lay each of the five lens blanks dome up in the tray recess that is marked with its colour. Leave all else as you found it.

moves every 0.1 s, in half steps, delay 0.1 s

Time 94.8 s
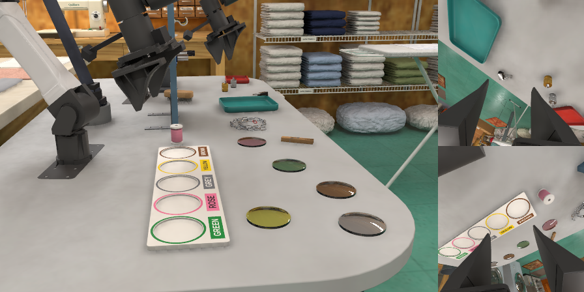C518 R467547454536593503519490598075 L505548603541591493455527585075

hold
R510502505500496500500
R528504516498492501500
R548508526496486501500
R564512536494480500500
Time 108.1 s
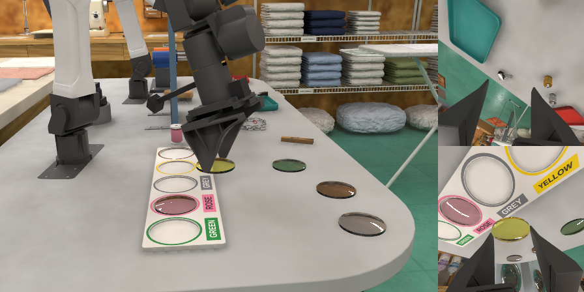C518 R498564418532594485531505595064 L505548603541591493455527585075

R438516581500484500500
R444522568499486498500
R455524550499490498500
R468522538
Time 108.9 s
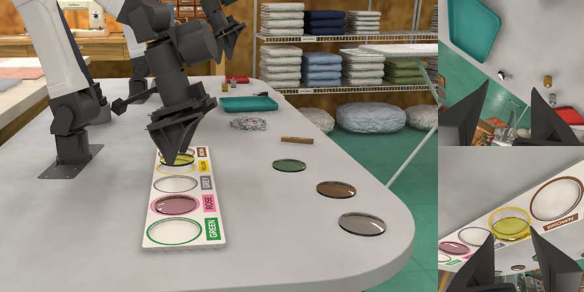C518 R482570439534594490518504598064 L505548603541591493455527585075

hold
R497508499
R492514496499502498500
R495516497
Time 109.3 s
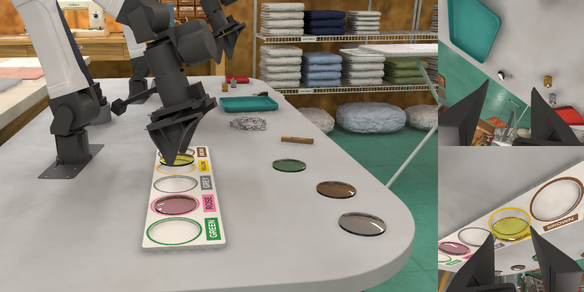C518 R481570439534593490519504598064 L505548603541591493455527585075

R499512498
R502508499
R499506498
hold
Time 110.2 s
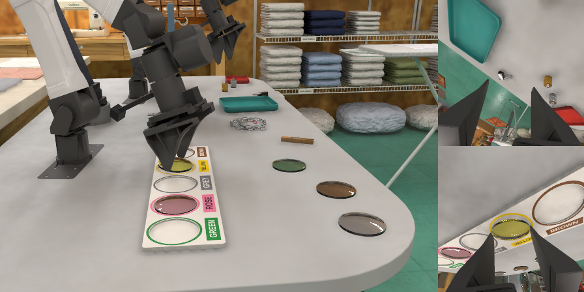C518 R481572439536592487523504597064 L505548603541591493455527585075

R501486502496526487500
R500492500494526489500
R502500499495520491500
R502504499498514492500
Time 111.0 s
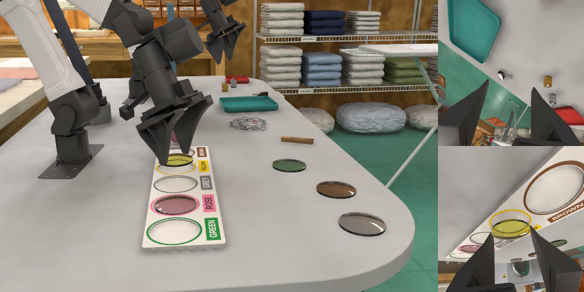C518 R481570439542587474546504588064 L505548603541591493455527585075

R500508500
R499516503
R499516503
R500512500
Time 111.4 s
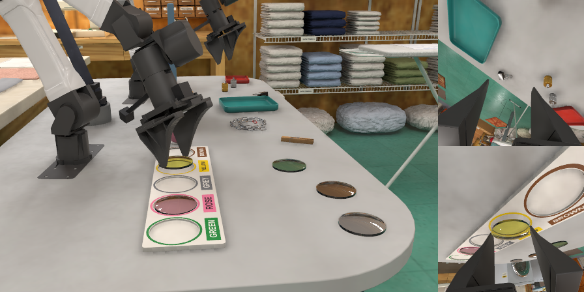C518 R481572439542587474546504589064 L505548603541591493455527585075

R502510499
R500508500
hold
hold
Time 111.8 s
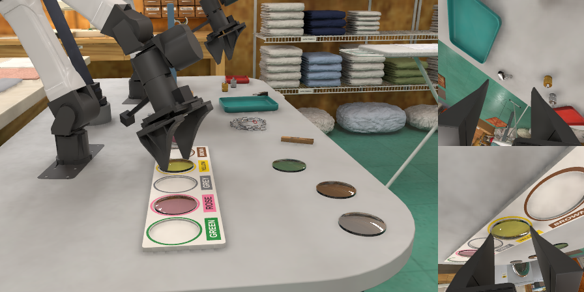C518 R481573439542587474547504588064 L505548603541591493455527585075

R498504501500500500511
hold
hold
hold
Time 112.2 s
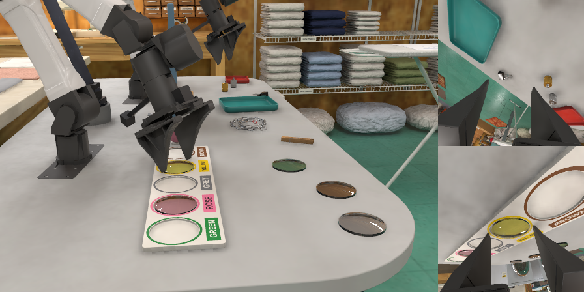C518 R481573439543586474547504588075 L505548603541591493455527585075

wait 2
R503488501501498502500
R511472503501494504500
R539458504501490504500
R566458508502484506500
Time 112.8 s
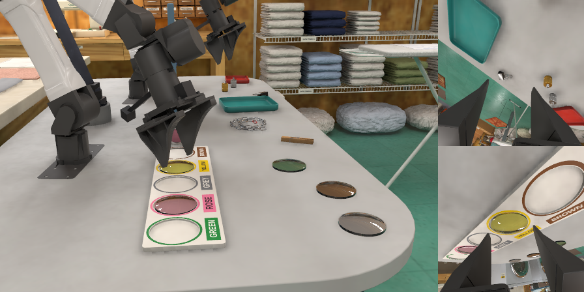C518 R483569439542587475544504590075 L505548603541591493455527585075

R590468511501476508500
R602482511501472510500
R611494512504470511500
R609502513504470511500
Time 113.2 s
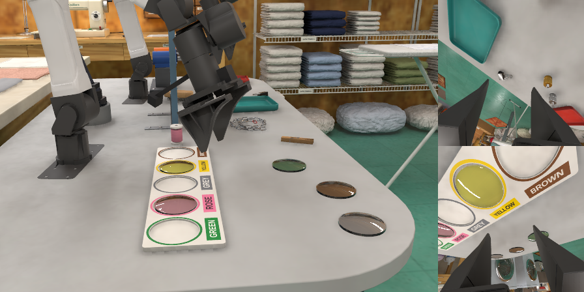C518 R501564441541589482529505596075 L505548603541591493455527585075

R608510516504470511500
R602516516504474511500
R590522513503478510500
R577526511501482508500
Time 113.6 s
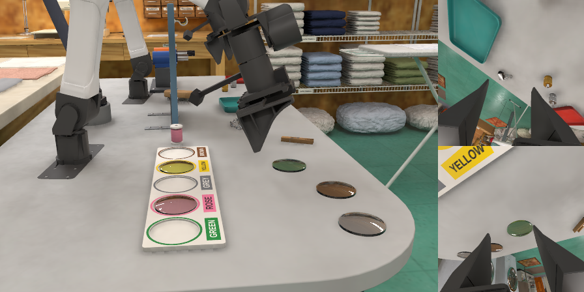C518 R523565443538592492510504599075 L505548603541591493455527585075

R556526509501488508500
R540522506502492506500
R520514502
hold
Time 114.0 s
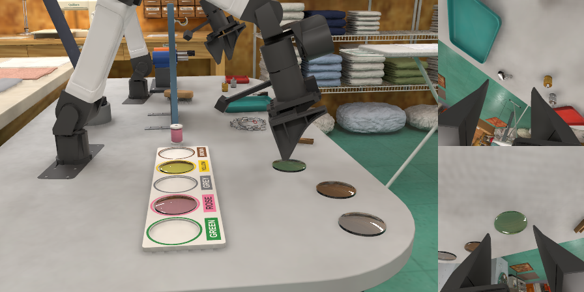C518 R534570444535593495503504600075 L505548603541591493455527585075

hold
hold
R505518503
R511532501
R510536499
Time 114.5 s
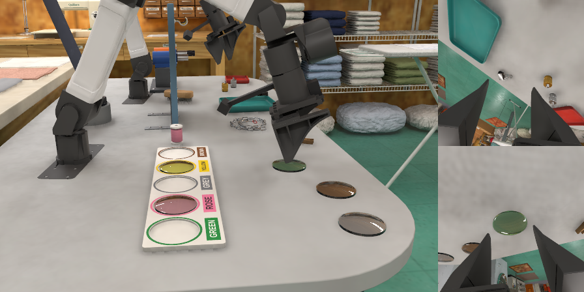C518 R535572444535593495503504600075 L505548603541591493455527585075

R504528501
R501518502
hold
hold
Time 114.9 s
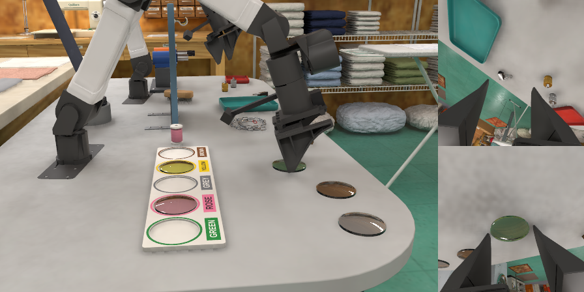C518 R536575444535593495502504600075 L505548603541591493455527585075

R499508503500500500486
hold
hold
hold
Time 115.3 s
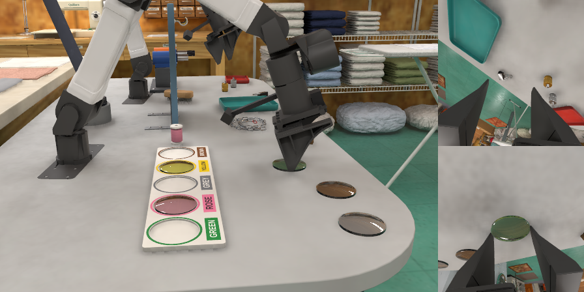C518 R536575444536593496502504600064 L505548603541591493455527585075

R494500494499500503496
R489484487499504503500
R476470472501510502500
R465456450499518498500
R452454429499528496500
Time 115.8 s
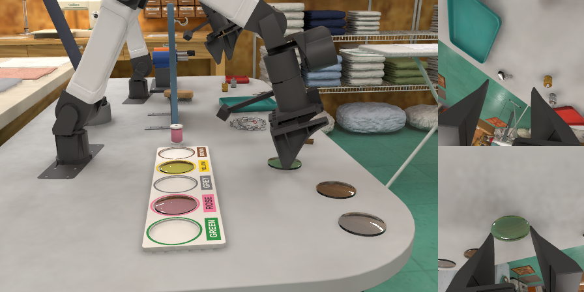C518 R533572441534594494507504600064 L505548603541591493455527585075

R440460418499534498500
R429474411500536500500
R425484404498536501500
R423490403498536501500
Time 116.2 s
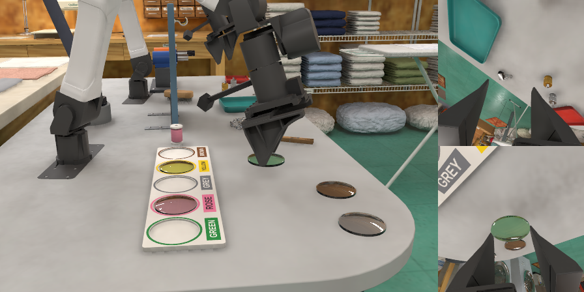C518 R521566424533593486529504595064 L505548603541591493455527585075

R423492405500536500500
R424494407499536498500
R426498408499536498500
R428502408499536498500
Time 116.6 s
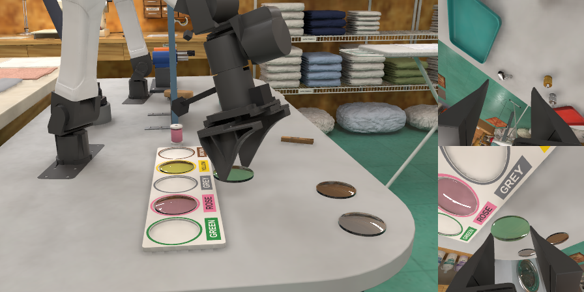C518 R506565404528593477552505585064 L505548603541591493455527585075

R432506406500536500500
R436510411500532500500
R443516420500526500500
R454520435500518500500
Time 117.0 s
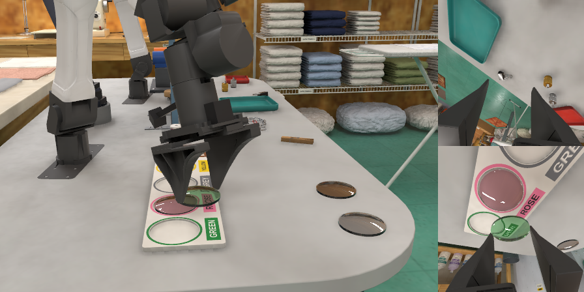C518 R492566386522593471570505571064 L505548603541591493455527585075

R466518452500510500500
R479514469
R493506483499502498500
hold
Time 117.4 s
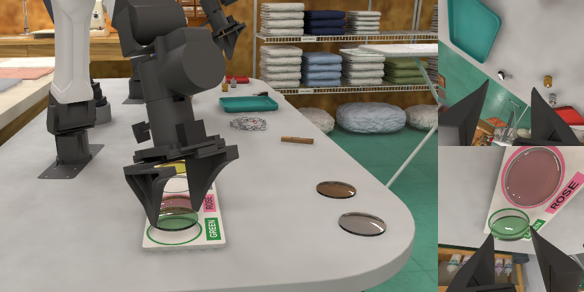C518 R486569378520593470574506567064 L505548603541591493455527585075

hold
hold
R501508497
R501516497499500498500
R499518498
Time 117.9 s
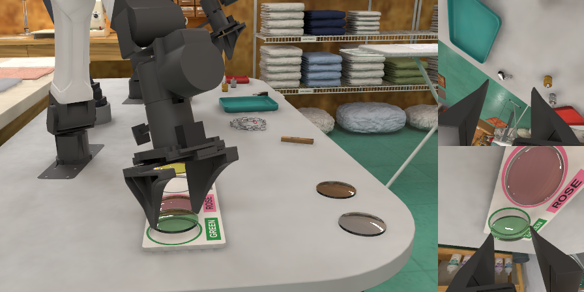C518 R486570377520593470575505566064 L505548603541591493455527585075

R498516501
R500512500
R502510499500500500500
hold
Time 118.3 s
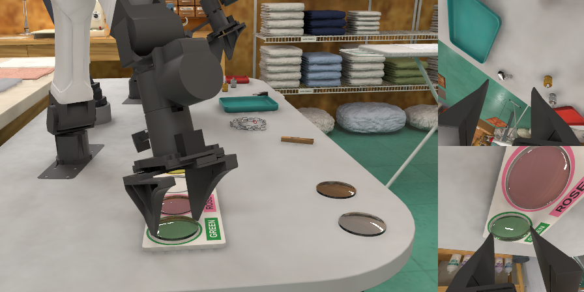C518 R486572377521593469575505566064 L505548603541591493455527585075

hold
R498504501
hold
R501504502500500500511
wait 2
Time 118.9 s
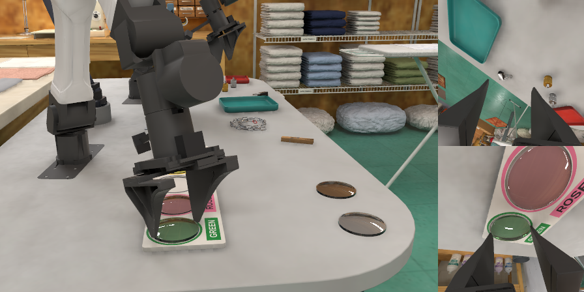C518 R486573377521593469575506566075 L505548603541591493455527585075

hold
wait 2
R505488503
R516472503500496500500
R540458506499492498500
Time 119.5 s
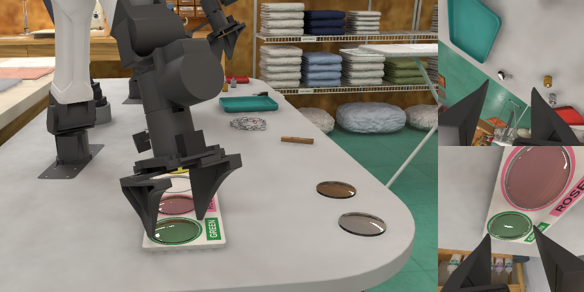C518 R486572378521593469575505566075 L505548603541591493455527585075

R566456508497486497500
R587464514496482495500
R598478519496480495500
R605490521497478497500
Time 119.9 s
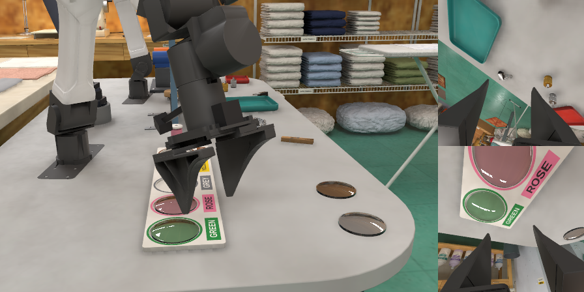C518 R500564380527591469568505573075 L505548603541591493455527585075

R607498518497478497500
R607502518497478497500
R605508521497478497500
R606514523497478497500
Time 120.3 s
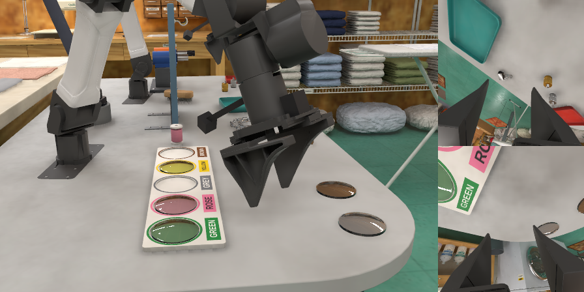C518 R522563383534590472556505583075 L505548603541591493455527585075

R606520523497480497500
R595522520499482498500
R577524517499486498500
R557522513500490500500
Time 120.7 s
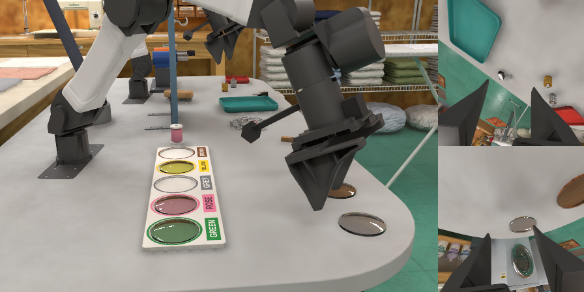C518 R542566386540588474545505589075 L505548603541591493455527585075

R538520509
R521514506
hold
hold
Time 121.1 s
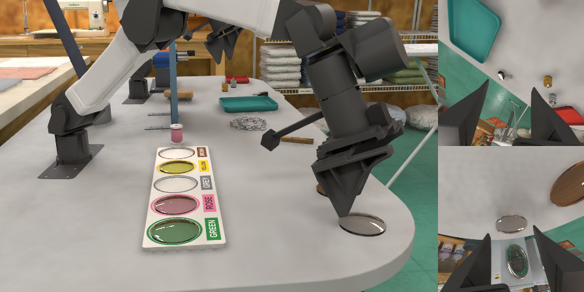C518 R548569388541588475543506590075 L505548603541591493455527585075

hold
R506512498
R512520492
R518528490
R518532492500498500500
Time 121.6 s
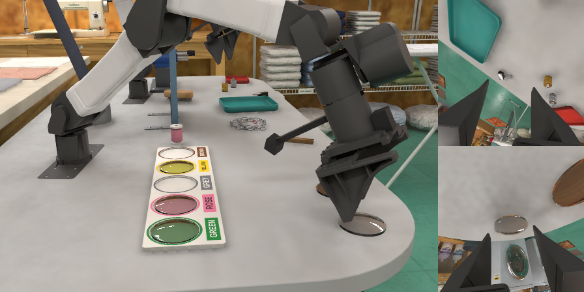C518 R550571386541588475543505590075 L505548603541591493455527585075

R515528493
R510520497
hold
hold
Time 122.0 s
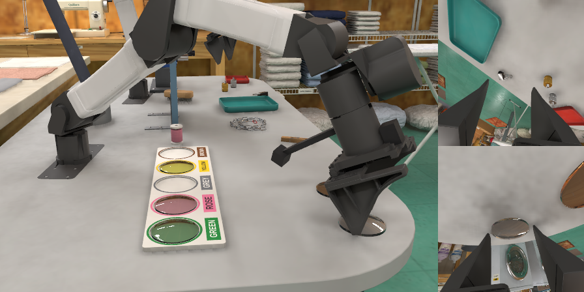C518 R553574385542587475542505591075 L505548603541591493455527585075

hold
R498512501501500502486
hold
R497512499
hold
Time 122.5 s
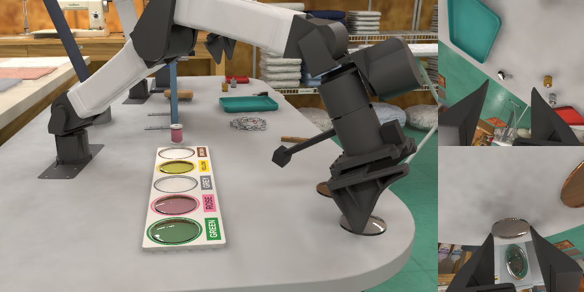C518 R553574385542587475542506590064 L505548603541591493455527585075

R496508499
R489494504501500504496
R480480509
R464466518501502502500
R449458525
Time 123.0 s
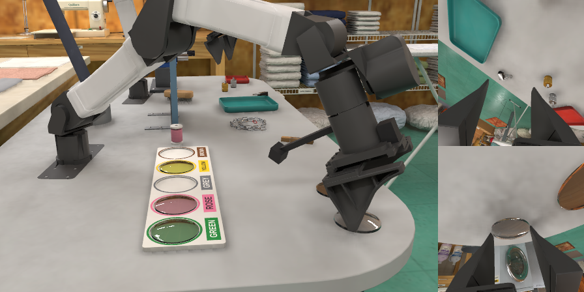C518 R550573386540588476542505590064 L505548603541591493455527585075

R432458530
R423464535497502497500
R410476540
R402486540499504498500
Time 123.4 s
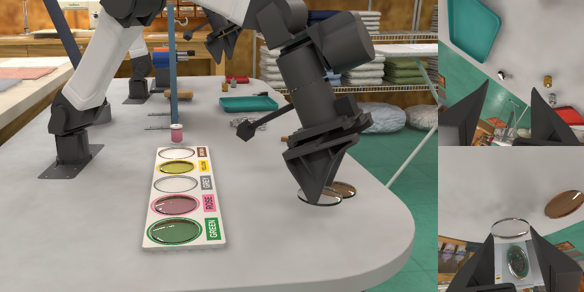C518 R536566393541588475543506590064 L505548603541591493455527585075

R395494544499504498500
R390496550500504500500
R389496555500504500500
R391496552499504498500
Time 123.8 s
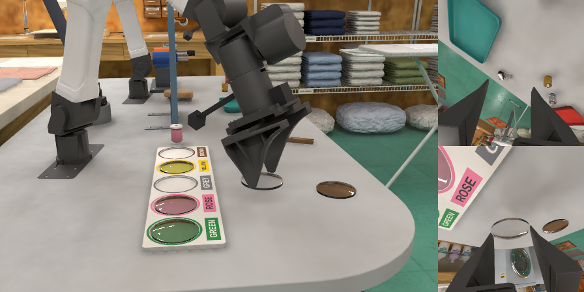C518 R515564402540588474545505589064 L505548603541591493455527585075

R390504550
R392512550497504499500
R403518546
R420520538500502500500
